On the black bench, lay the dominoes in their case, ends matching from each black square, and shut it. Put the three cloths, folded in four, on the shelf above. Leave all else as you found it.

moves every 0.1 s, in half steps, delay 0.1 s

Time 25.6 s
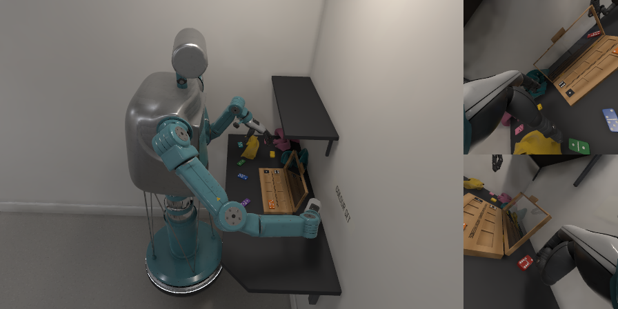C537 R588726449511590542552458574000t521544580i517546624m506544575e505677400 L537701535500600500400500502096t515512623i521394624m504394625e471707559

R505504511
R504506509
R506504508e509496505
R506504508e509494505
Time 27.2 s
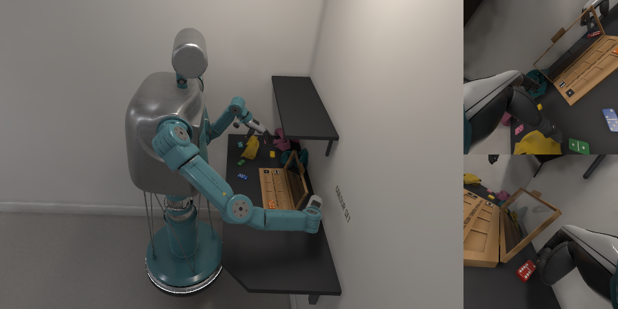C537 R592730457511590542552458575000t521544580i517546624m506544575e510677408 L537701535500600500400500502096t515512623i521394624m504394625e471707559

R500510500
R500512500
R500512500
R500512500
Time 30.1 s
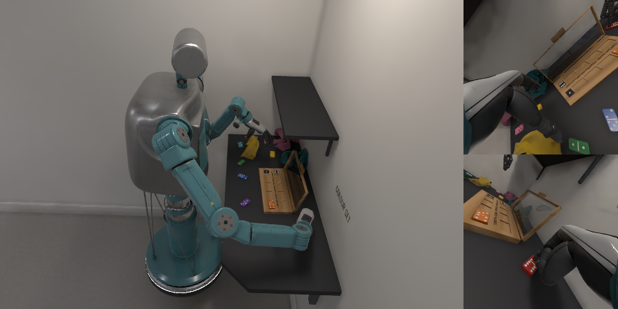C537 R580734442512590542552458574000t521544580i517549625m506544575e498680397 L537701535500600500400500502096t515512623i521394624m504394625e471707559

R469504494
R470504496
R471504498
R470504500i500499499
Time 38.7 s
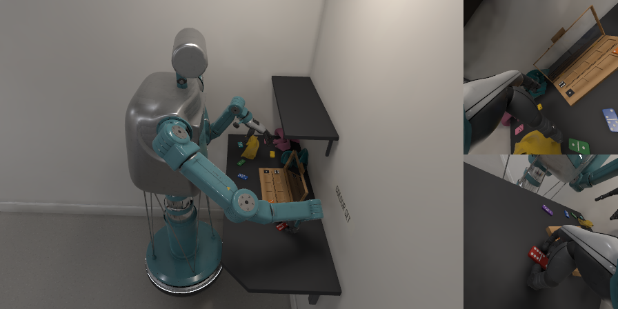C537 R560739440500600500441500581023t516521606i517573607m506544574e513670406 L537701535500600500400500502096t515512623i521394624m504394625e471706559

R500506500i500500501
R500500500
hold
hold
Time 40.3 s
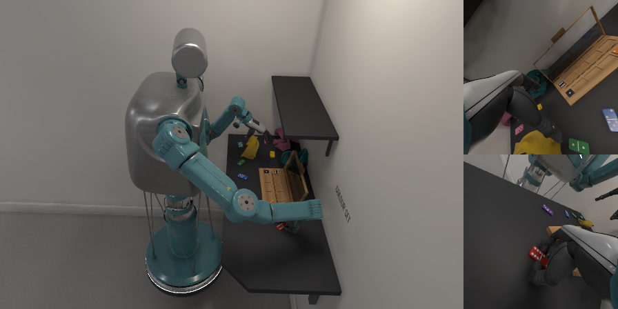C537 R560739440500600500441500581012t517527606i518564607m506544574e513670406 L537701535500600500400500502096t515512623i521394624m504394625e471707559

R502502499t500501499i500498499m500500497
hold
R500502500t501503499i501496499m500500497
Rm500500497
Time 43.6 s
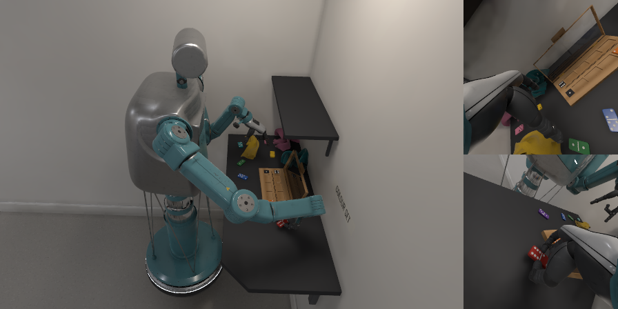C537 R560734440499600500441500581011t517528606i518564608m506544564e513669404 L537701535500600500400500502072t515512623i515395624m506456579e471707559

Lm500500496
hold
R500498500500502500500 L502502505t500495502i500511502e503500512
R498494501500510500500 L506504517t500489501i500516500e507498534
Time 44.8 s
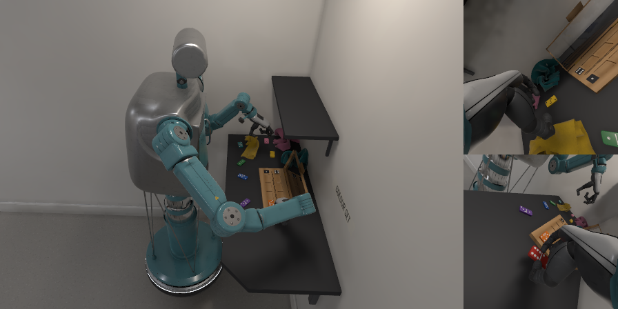C537 R557728441500600500479500598011t517528606i518564608m506544564e503670391 L545705556500600504400500505028t516484608i516426608m506456575e471704579

R492494512500532500500 L520518555t500500499i500501500
R493496514502532499500 L519522553504500498500t500498499i500501500
R493498519502534499500 L518526551504500498500t501490496i501506498m500500498
R493500519500534500500 L518528551t500498499i500499500m500500501
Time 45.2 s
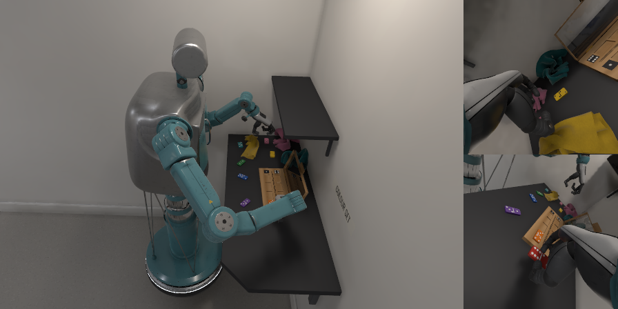C537 R555726444500600500503500600011t517528606i518564608m506544564e497670387 L549710568500600507400500506023t516481607i517428607m506456574e469702585

R495500518500532500500e485496485 L518532549502502499500m500500501
R495500518500532500500 L519536548
R493500519500534500500 L519538546502500499500
R493500519500534500500 L516538545504500500500
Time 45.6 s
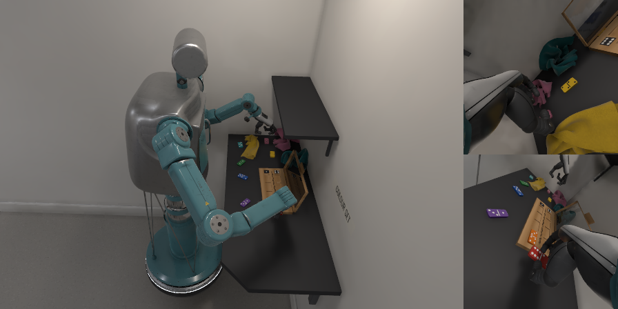C537 R554726448500600500528500596011t517528606i518564608m506544564e493670384 L553717579500600508400500507022t516479606i517428607m506456574e466701589

R493500519500534500500 L517536547
R494500520500534500500 L519536546
R494500520500532500500 L516534541
R494500520502532499500 L512526532502500499500
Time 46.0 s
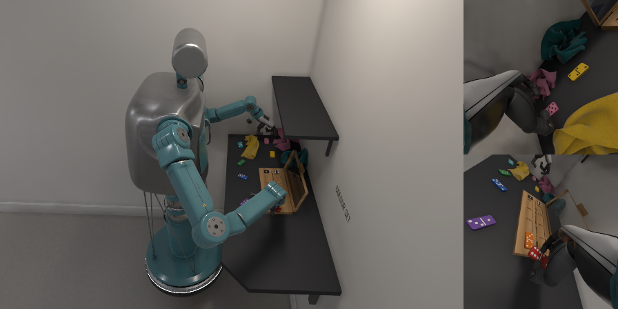C537 R553726452500600499551500586011t517528606i518564608m506544564e490671382 L557725589500600510400499507023t516480606i517428607m506456574e465699592

R495500522500534500500 L507516521
R497502528500534500500
R501500537500534500500
R503500545500534500500
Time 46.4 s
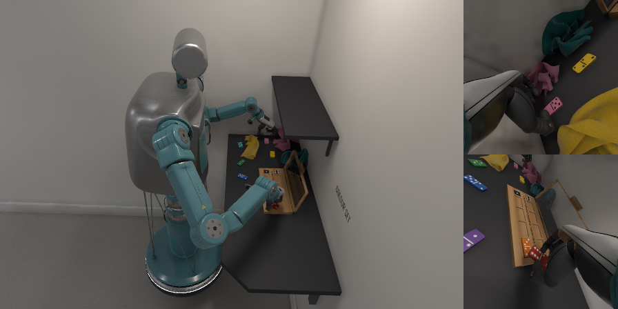C537 R552727458500600499570500571011t517528606i518564608m506544564e489675385 L558728592500599510400500507023t516480606i517428607m506456574e465698594

R503500551500534500500
R506502557500534500500
R507502560500534500500
R508502562500534500500
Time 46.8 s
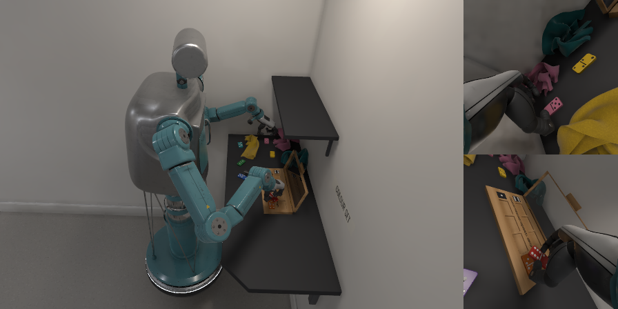C537 R553727469500600500586500551011t517528606i518564608m506544564e491684395 L558728592500599510400500507023t516480606i517428607m506456574e465699594

R508500562500532500500
R508502562499532498500
R509502564499532498500
R511502563500534500500
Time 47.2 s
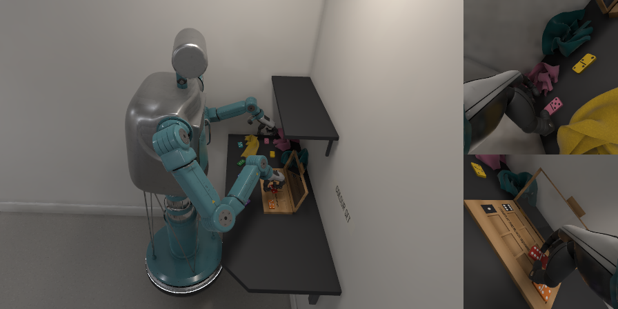C537 R555727483500600500596500529011t517528606i518564608m506544564e495691411 L558728592500599510400500507023t516480606i517428607m506456574e465699594

R514504561500530500500e521508581
R518506560499520498500
R522508558499514498500
R523512560500512500500
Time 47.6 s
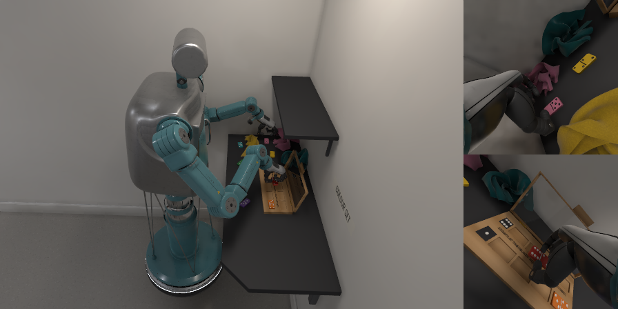C537 R558728496500600499600500510011t517528606i518564608m506544564e499694428 L558728592500599510400500507023t516480606i517428607m506456574e465698594

R524512557500512500500
R525514555502510499500e516484561
R520518544502508499500e519482542
R511522526e516486521
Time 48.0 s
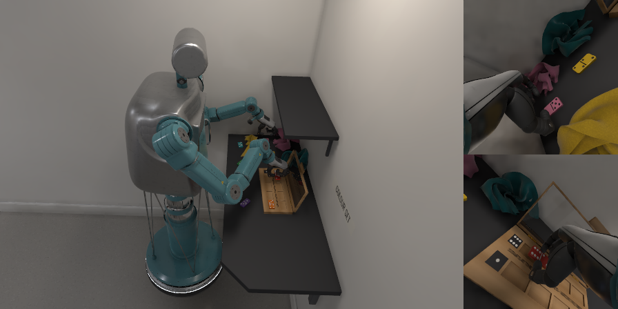C537 R563731508500600500600500501011t517528606i518564608m506544564e502692443 L558728592500599510400500507023t516480606i517428607m506456574e465698594

R504518509e509494505
R501508502
hold
hold
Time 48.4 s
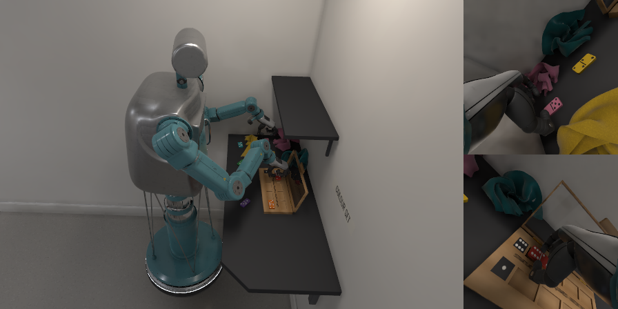C537 R564734510500600500600500500011t517528606i518564608m506544564e504690446 L558728592500599510400500507023t516480606i517428607m506456574e465698594

hold
R500502500
hold
R500504500
R500506500
hold
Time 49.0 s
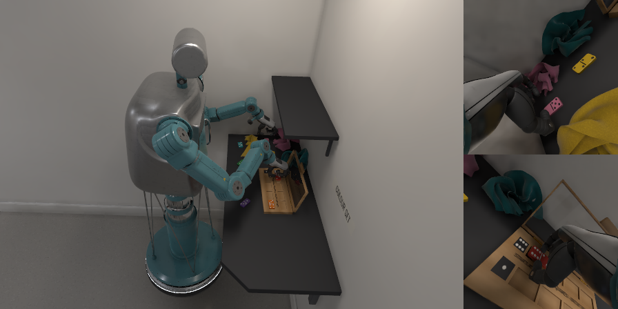C537 R564735510500600500600500500011t517528606i518564608m506544564e504690445 L558728592500599510400500507023t516480606i517428607m506456574e465698594

hold
hold
Rt500501500i500497499
Rt500499500i500499500
Ri500501500
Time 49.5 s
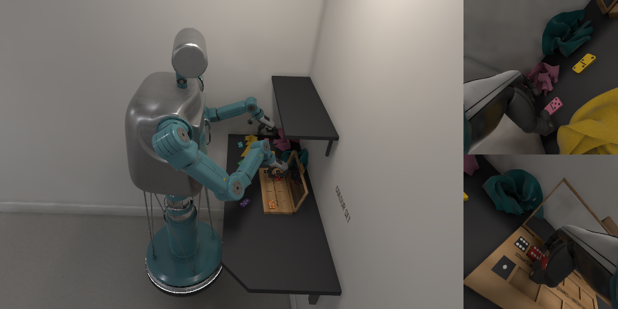C537 R564735510500600500600500500011t517528607i518564608m506544564e504690445 L558728592500599510400500507023t516480606i517428607m506456574e465698594

Rt500498500i500502500
Rt500498500i500503500
Rt500497500i500503499
Ri500504500m500500502
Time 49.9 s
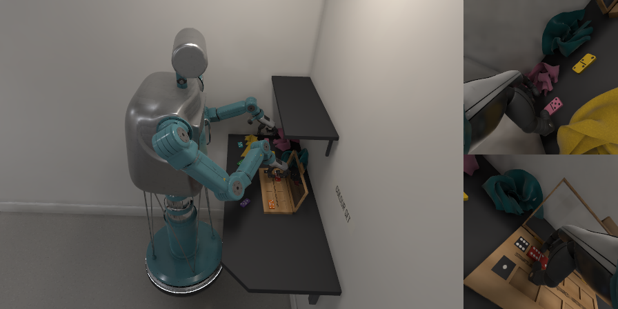C537 R564735510500600500600500500014t517526607i518567608m506544564e504690445 L558728592500599510400500507023t516480606i517428607m506456574e465698594

Ri499503500m500500506
Rt499499500m500500506
Rm500500506
R502494499
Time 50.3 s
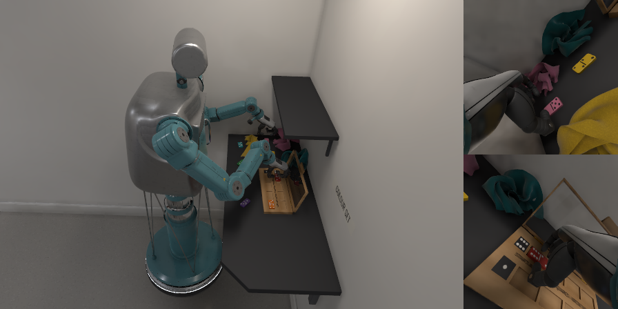C537 R564735510500600500600500500018t517524607i517570608m506544570e504690445 L558728592500599510400500507023t516480606i517428607m506456574e465698594

R502480499
R497472497
R488472492
R477474484t500497500i500503500m500500501
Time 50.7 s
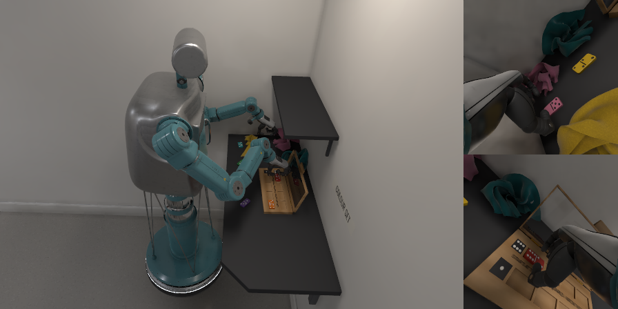C537 R564731510500600500600500500018t517524607i517570608m506544573e504690445 L558728592500599510400500507023t516480606i517428607m506456574e465698594

R468472473498498501500
R463476462498490501500m500500501
R464484453500482500500m500500501
R465492446500476500500e486504421
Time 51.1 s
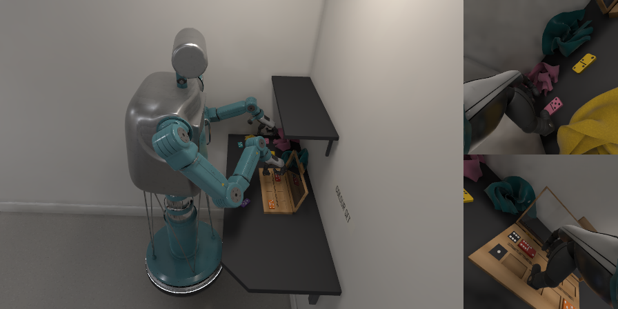C537 R557726503500600499600500505023t517521607i517573608m506544573e503692438 L558728592500599510400500507023t516480606i517428607m506456574e465698594

R464498444500474500500e485498417
R466500443501474502500
R466500443501474502500
R466498443498474501500
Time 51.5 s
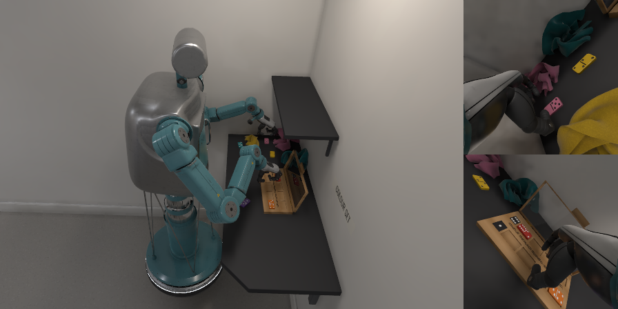C537 R549725491500600500597500524023t517521607i517573608m506544574e499692420 L558728592500599510400500507023t516480606i517428607m506456574e465698594

R466498443498474501500
R466500443501474502500
R465500441501474502500
R468498442500474500500
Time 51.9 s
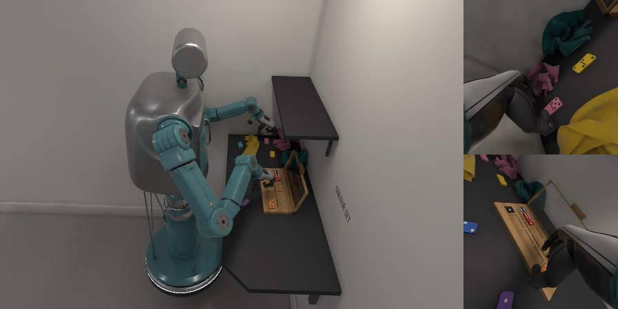C537 R542725479500600500590500543023t517521607i517573608m506544574e492689403 L558728592500599510400500507023t516480606i517428607m506456574e465698594

R468498442500474500500
R466500443500474500500
R466500443500476500500
R466500443501476502500
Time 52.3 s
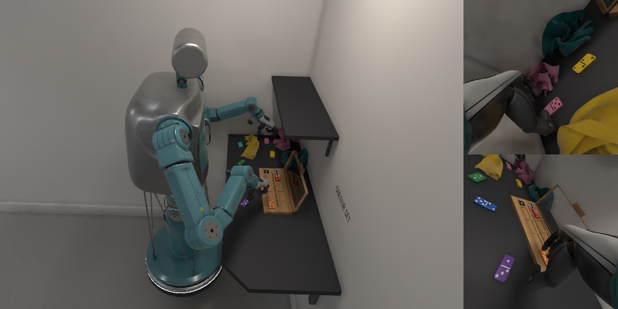C537 R534724466501600500580499559023t517521607i517573608m506544574e485680387 L558728592500599510400500507023t516480606i517428607m506456574e465698594

R465498441501474502500
R470498448500476500500
R478500460498482501500
R487500475498490501500
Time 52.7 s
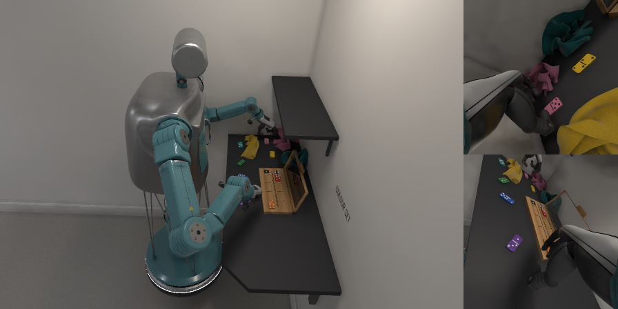C537 R527724455501600500569499573023t517521607i517573608m506544574e477668374 L558728592500599510400500507023t516480606i517428607m506456574e465698594

R493500490501496502500
hold
R501500502500500500500
hold
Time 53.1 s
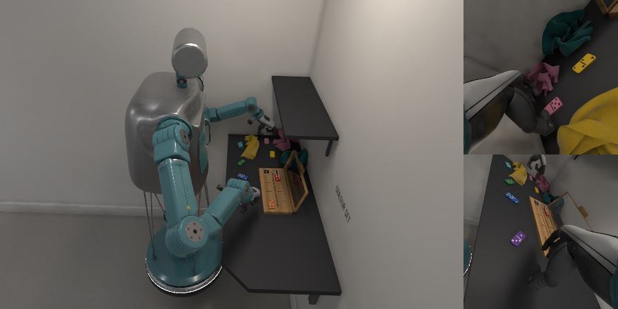C537 R526724452500600500566500575023t517521607i517573608m506544574e475664372 L558728592500599510400500507023t516480606i517428607m506456574e465698594

hold
R500500500 L501510502
L502520504
L502532505
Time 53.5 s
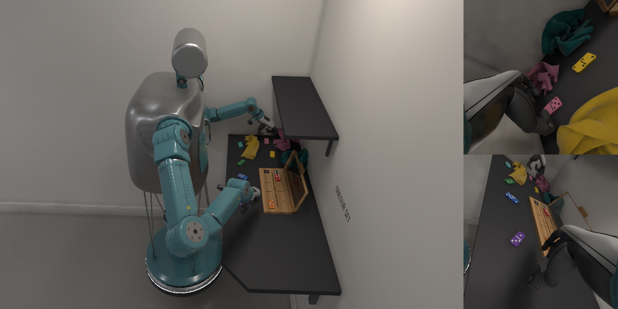C537 R526724452500600500566500575023t517521607i517573608m506544574e475664372 L558729592500599510400500507023t516480606i517428607m506456574e465698593

L501540506501502497500
L500536504
L499526503500500500500
L500514500
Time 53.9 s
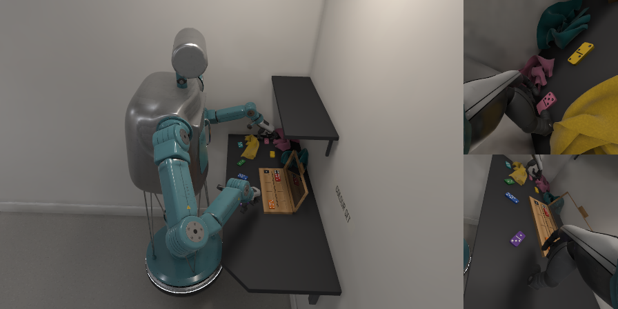C537 R526724452500600500566500575023t517521607i517573608m506544574e475664372 L558736593501599511400501507023t516480606i517428607m506456574e463699592

hold
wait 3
L501502502
L501504502
L500506500
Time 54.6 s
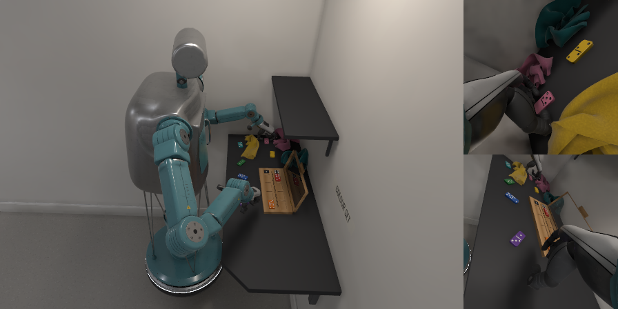C537 R526724452500600500566500575023t517521607i517573608m506544574e475664372 L558738594501599510400500507023t516480606i517428607m506456574e463699592

L500506500
L500506500
L500506500
L500506500
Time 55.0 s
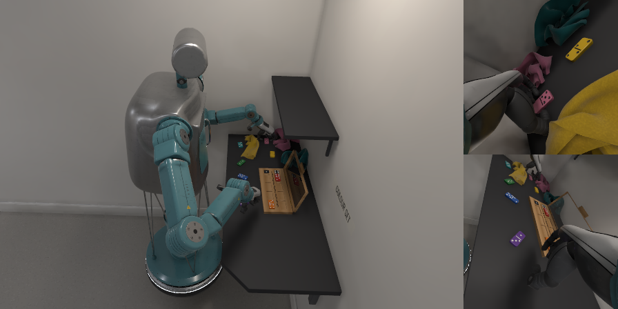C537 R526724452500600500566500575023t517521607i517573608m506544574e475664372 L559739594501599510400500507023t516480606i517428607m506456574e463699592

L500506500
L500508500
L500500500
Li499498501
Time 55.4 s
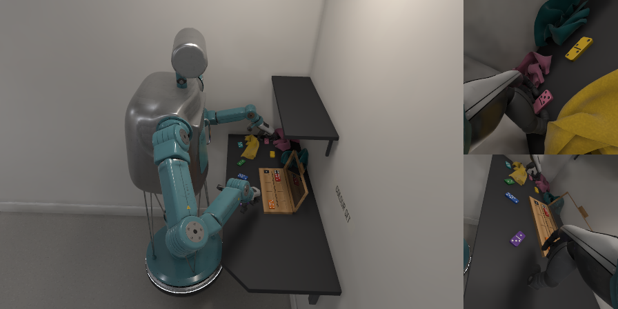C537 R526724452500600500566500575023t517521607i517573608m506544574e475664372 L559739594502599510400501507022t516480606i517428607m506456574e463699592

Li499499501
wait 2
Li499499501
Lt501497500i500502501
Lt501495500i501504500
Li501505500
Lt500496500i500505500
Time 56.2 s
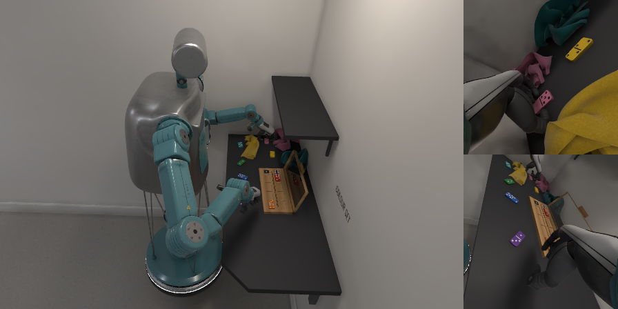C537 R526724452500600500566500575023t517521607i517573608m506544574e475664372 L559739594501599510400501507020t517477606i517429608m506456574e463699592

Lt500498500i500505500
Lt500498500i500504500
Lt500498500i500505500
Lt501497500
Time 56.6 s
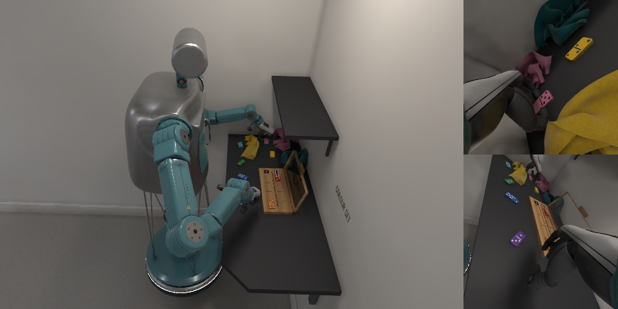C537 R526724452500600500566500575023t517521607i517573608m506544574e475664372 L559739594501599510400500507013t517474606i518435607m506456574e463699592

Lt500500499i500501500
Lt501497499i501504499m500500497
Lt500496499
Lm500500497
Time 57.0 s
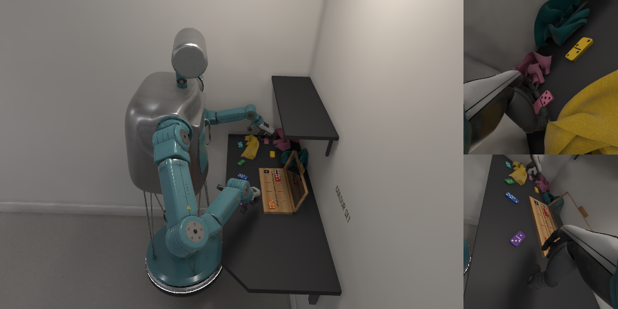C537 R526724452500600500566500575023t517521607i517573608m506544574e475664372 L559739594501599510400500507012t517473606i518436607m506456574e463699592

Lm500500497
Lm500500497
Lm500500497
hold
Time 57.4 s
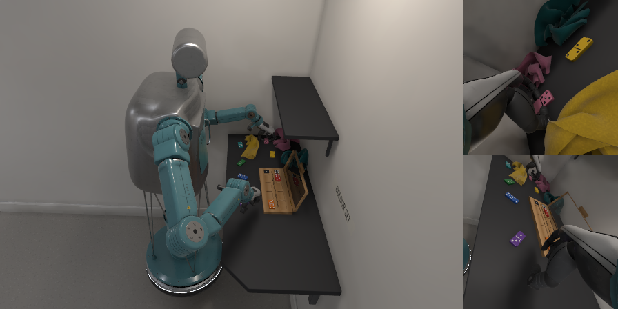C537 R526724452500600500566500575023t517521607i517573608m506544574e475664372 L559739594501599510400500507011t517472607i518436608m506456569e463699592

Lt500496498i500505498m500500497
L500500500
L500494500
L500488500m500499498
L500482500
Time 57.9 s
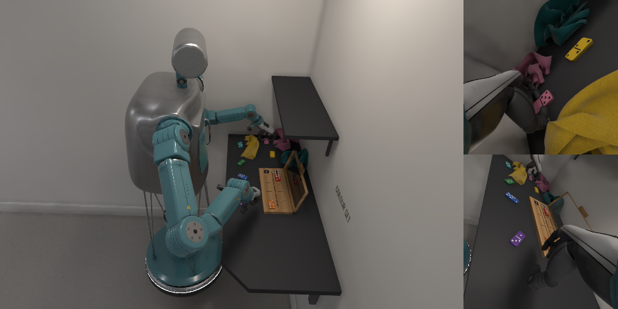C537 R526724452500600500566500575023t517521607i517573608m506544574e475664372 L559739594501599510400500507011t518472607i518436608m506456566e463699592

L499480498
L499476492
L494474483500504500500
L490470467500508500500
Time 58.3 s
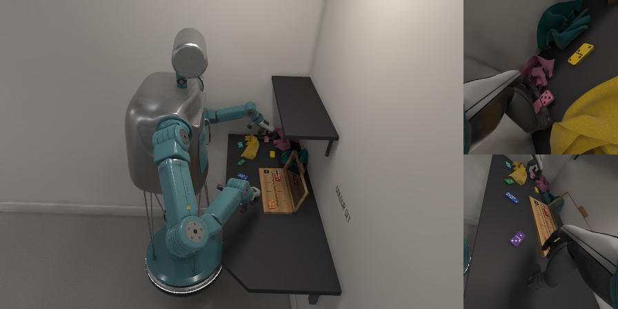C537 R526724452500600500566500575023t517521607i517573608m506544574e475664372 L558735593501599510400500507011t518472607i518436608m506455564e463699593

L484470455501512502500
L483476446501518502500
L480484441500524500500
L479490439498528501500
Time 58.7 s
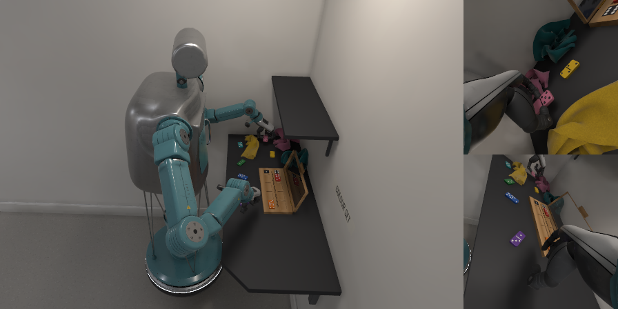C537 R526724452500600500566500575023t517521607i517573608m506544574e475664372 L555729584502599511401500516011t518472607i518436608m506455564e462699593

L476496436498528501500
L476498436500528500500
L476496436500528500500
L476496436498528501500
